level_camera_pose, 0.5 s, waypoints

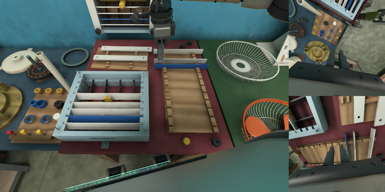R 62 333 403, 8 99 -14, -1 15 99, 18. L -409 166 143, 0 100 0, 23 0 -97, 13. Base. Head -13 57. Camera 443, 0 84 54, 100 0 0
R515583351508599486499515599018 L398542286500600500523500403013 B500500500 E500500

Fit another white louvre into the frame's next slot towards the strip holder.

R540588365501600498500502600018
